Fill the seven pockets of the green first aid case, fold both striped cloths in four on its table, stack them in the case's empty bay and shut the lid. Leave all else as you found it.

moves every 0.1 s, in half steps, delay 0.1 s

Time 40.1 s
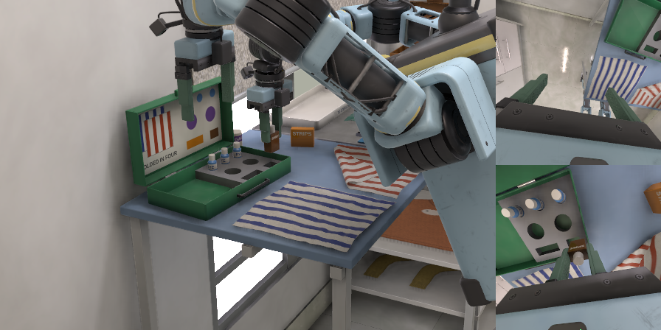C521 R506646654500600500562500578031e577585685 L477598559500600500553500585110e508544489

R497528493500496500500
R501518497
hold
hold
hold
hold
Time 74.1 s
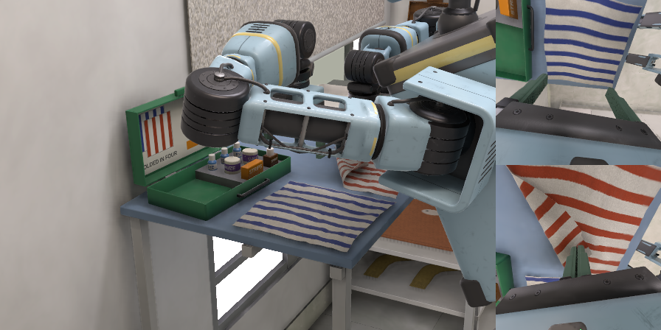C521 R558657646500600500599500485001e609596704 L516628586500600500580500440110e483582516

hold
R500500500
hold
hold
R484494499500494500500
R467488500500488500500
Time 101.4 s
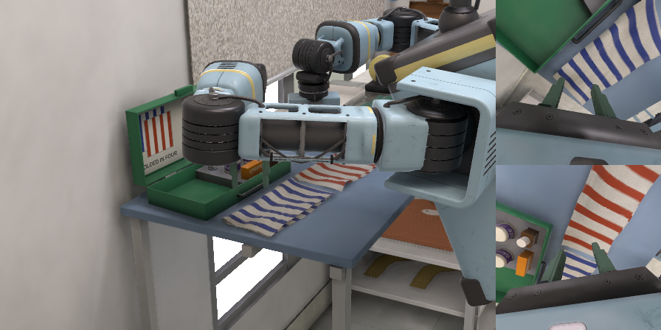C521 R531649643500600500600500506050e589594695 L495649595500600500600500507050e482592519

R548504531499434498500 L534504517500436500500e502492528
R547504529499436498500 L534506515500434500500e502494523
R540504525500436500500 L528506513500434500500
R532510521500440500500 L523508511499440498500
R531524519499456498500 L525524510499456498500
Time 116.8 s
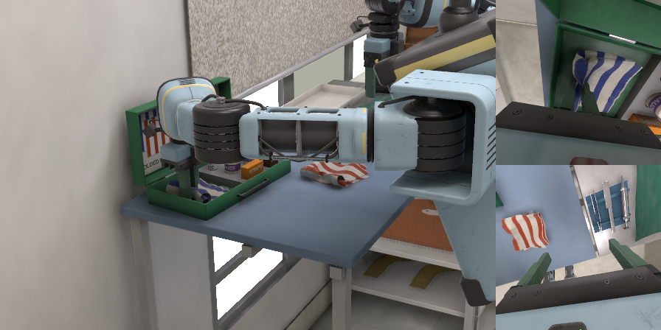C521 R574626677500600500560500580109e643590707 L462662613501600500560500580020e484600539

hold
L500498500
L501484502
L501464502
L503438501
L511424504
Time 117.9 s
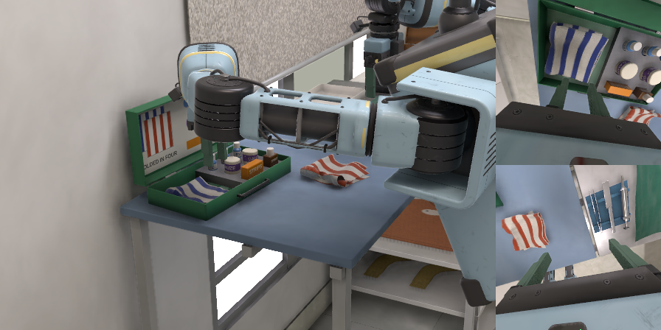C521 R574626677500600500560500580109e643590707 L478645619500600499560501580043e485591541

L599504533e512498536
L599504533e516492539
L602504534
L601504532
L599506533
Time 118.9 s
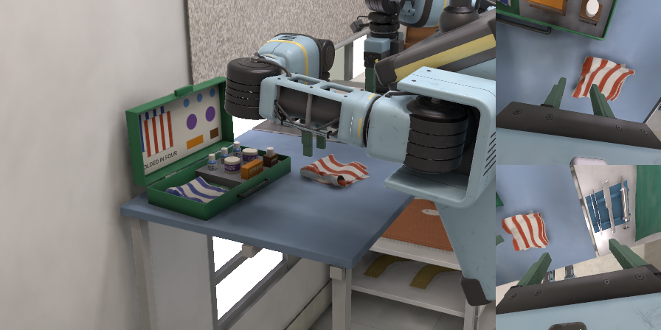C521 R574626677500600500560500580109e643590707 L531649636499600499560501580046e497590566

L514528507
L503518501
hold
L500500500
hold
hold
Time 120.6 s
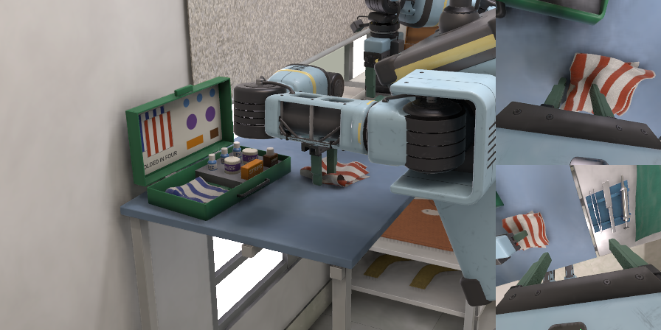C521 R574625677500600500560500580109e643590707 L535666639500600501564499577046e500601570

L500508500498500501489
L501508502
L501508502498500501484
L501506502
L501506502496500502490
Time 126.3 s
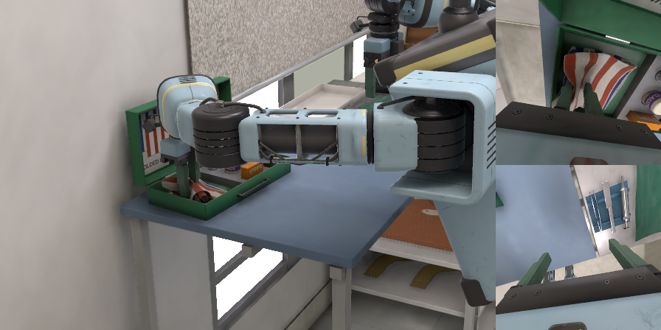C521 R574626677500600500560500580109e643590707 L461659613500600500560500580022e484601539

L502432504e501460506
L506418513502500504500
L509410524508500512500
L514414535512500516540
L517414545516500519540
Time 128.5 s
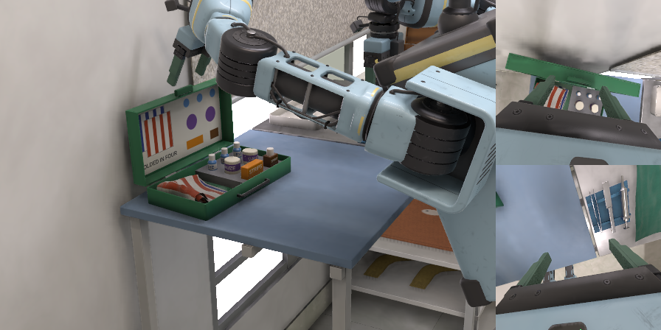C521 R574626677500600500560500580109e643590707 L460606647462588528559500581084e495576558

L493522510498502501500e503504507
L491528513
L488530512
L489526510
L492520506
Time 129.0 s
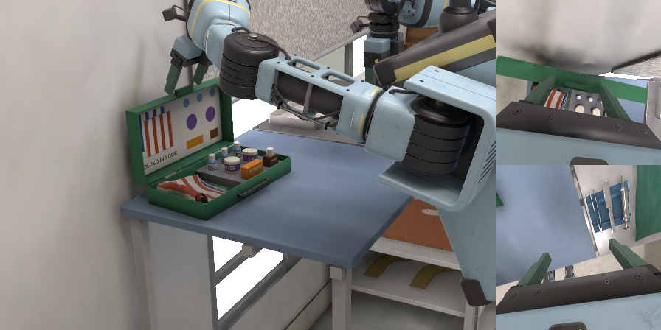C521 R574626677500600500560500580109e643590707 L458612650462588527560501580084e496578561

L497512504
hold
L500502500500500500469
hold
hold
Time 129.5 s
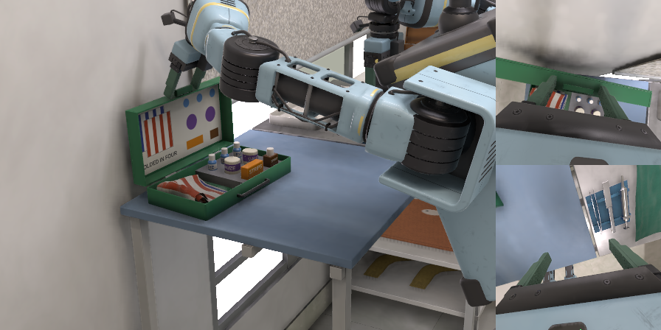C521 R574626677500600500560500580109e643590707 L457614651462588528560501580072e496580562

hold
hold
hold
L505502496
L513502490504500503497
L526502479504500505500
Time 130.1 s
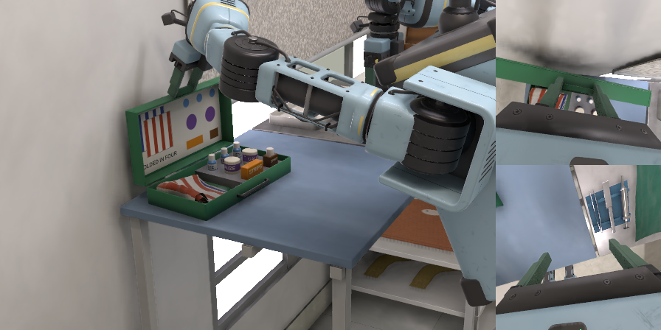C521 R574626677500600500560500580109e643590707 L457614650462588528560501580055e495580561

L539502471504500505500
L546506465505500506500e476492449
L550510461505500506500
L554516459505502506500
L552520460508500507500
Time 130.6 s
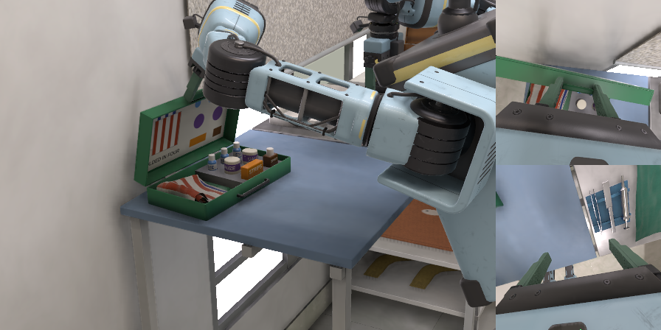C521 R574626677500600500560500580109e643590707 L468615643455584532560501580055e489578548

L550524461505500506500
L547528463505502506500e488506466
L544532466508502507500e491506471
L545538468508500507500
L541544470505500506500
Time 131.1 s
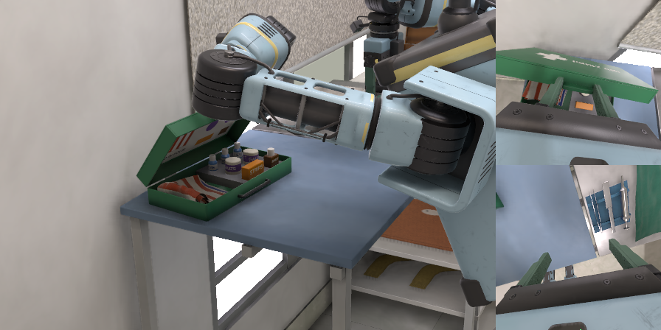C521 R574626677500600500560500580109e643590707 L481622632448577538560501580055e486580538

L537548471505502506500
L532550474508502507500
L531554477506500508500
L526556479505500506500e496530500
L521556484505502506500e496528500
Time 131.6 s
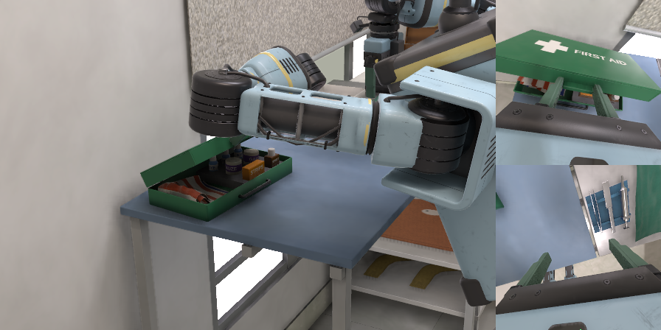C521 R574626677500600500560500580109e643590707 L491636625442570542559501580055e484588535

L515552489504500505490e497528504
L510546493504500503500
L506538495504500503500
L505538496500500500500
L503534496499500498500
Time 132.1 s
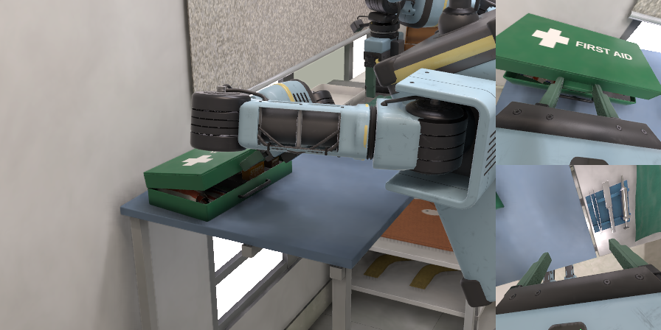C521 R574625677500600500560500580109e643590707 L495648622437562547560500580055e483596537

L501526497
L501522497498500496500
L499518498
L499516498
L499516498
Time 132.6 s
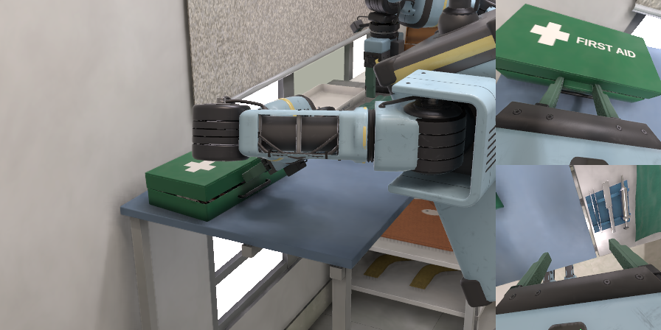C521 R574626677500600500560500580109e643590707 L496653621436560548560500580055e483600538

L497514499496500495500
hold
hold
hold
L497514499e500496500
L497516499
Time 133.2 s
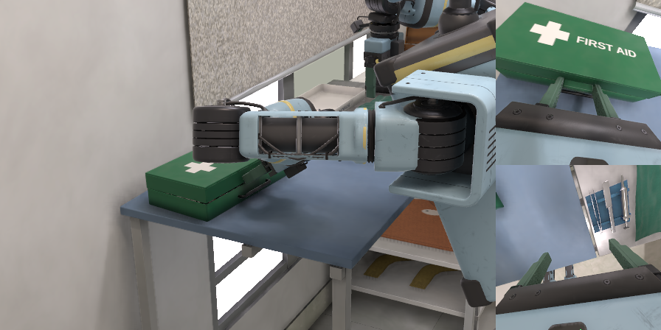C521 R574626677500600500560500580109e643590707 L496654621435559548560500580055e484601538

L497516499
L497516499
L497516499
L497518499
hold
L497520499
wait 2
L499516498495500494523
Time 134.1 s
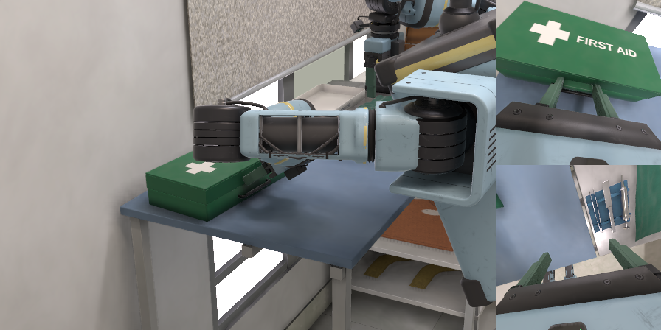C521 R574626677500600500560500580109e643590707 L496655621435559548560500580055e484601538

L503510496
L509502491
L516476486499500498539
L529462473e500476496
L537450465498500496500e499468494
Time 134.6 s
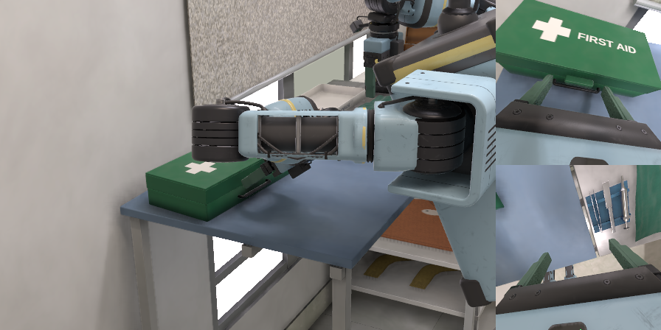C521 R574625677500600500560500580109e643590707 L499653618437561547560500580099e483600537

L531442459489500485500e496456478
L523438454478500473500e494448459
L518428454474500468500e495442452
L516428453473500466500e499446452
L513432456477500469500e502456457
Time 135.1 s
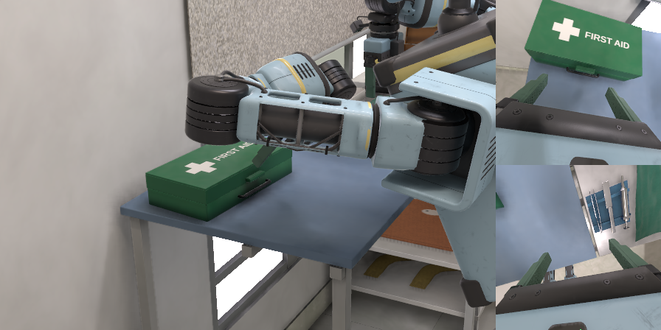C521 R574626677500600500560500580109e643590707 L506636606451579536560501580110e483588530

Re502496499 L513440463480500472500e504460467
L511456473484500479500
L505468482490500487500
L502490490
L499496498499500498500
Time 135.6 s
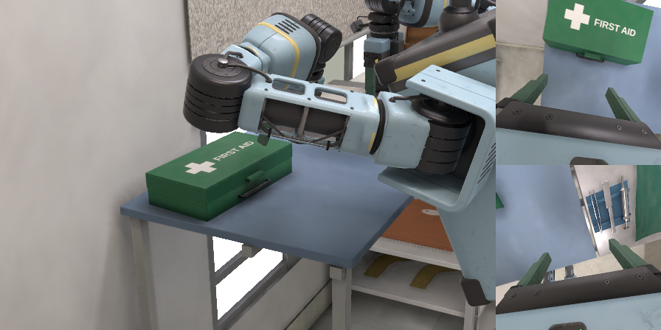C521 R574626677500600500560500580109e643589707 L509623598468592524560500580110e484579521

hold
hold
hold
hold
hold
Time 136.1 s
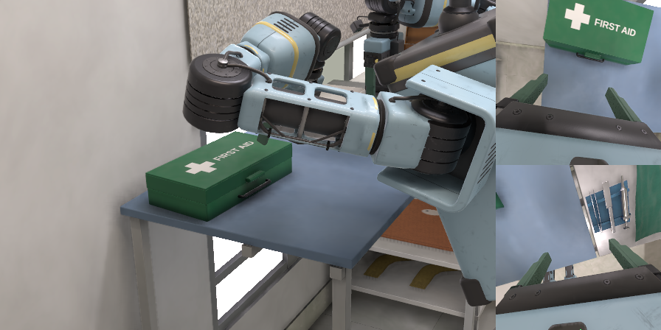C521 R574626677500600500560500580109e643589707 L509623598468592524560500580110e484578521

hold
hold
hold
hold
hold
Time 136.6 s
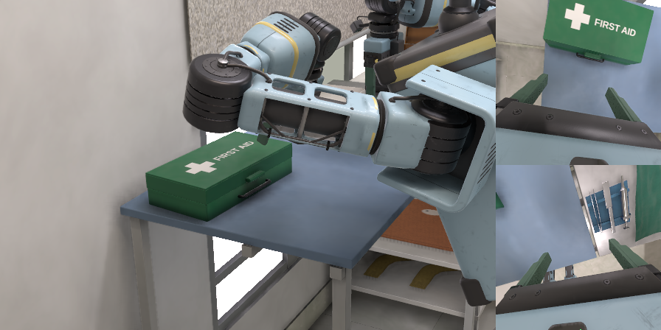C521 R574626677500600500560500580109e643589707 L509623598468592524560500580110e484578521

done
